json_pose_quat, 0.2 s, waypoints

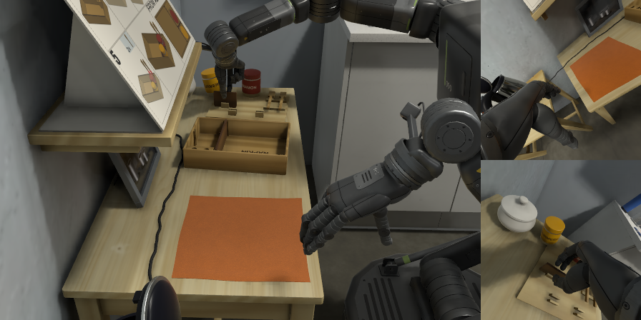R 637 -318 57, -1 0 -100, -13 -99 0, 17, tips 15 32 124, 23 64 125, 7 62 125, -10 40 66, -22 40 59. L 403 432 158, 0 0 -100, -100 0 0, 96, tips 15 12 123, 21 -106 124, 4 -106 125, -13 -107 122, -28 -104 102. Base. Camera 542 985 641, 3 -85 -53, -100 -4 0
{"right": {"position": [0.637, -0.318, 0.057], "rotation": [0.002, 0.998, -0.064, -0.002], "gripper": 0.017, "thumb": [0.015, 0.032, 0.124], "index": [0.023, 0.064, 0.125], "middle": [0.007, 0.062, 0.125], "ring": [-0.010, 0.040, 0.066], "little": [-0.022, 0.040, 0.059]}, "left": {"position": [0.403, 0.432, 0.158], "rotation": [0.001, 0.707, -0.707, 0.000], "gripper": 0.096, "thumb": [0.015, 0.012, 0.123], "index": [0.021, -0.106, 0.124], "middle": [0.004, -0.106, 0.125], "ring": [-0.013, -0.107, 0.122], "little": [-0.028, -0.104, 0.102]}, "base": [0.000, 0.000, 0.000]}

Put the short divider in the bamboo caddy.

{"right": {"position": [0.637, -0.318, 0.050], "rotation": [0.002, 0.998, -0.063, -0.002], "gripper": 0.006, "thumb": [0.015, 0.035, 0.124], "index": [0.023, 0.058, 0.125], "middle": [0.007, 0.054, 0.125], "little": [-0.021, 0.039, 0.060]}}
